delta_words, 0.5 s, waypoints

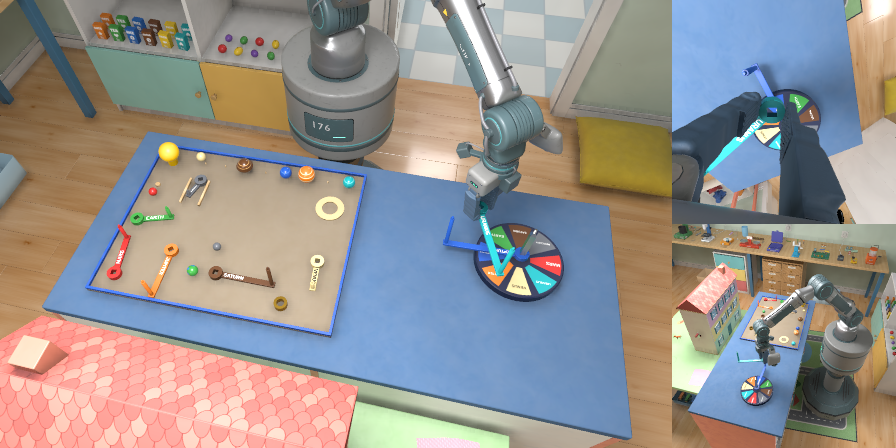R 304 838 614, 7 100 6, 80 -10 59, 30. Base. Camera 1009, -1 83 56, 100 1 0

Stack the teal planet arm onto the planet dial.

R right 104 up 8 near 34 ccw 24 tipright 1 close 10 B500500500
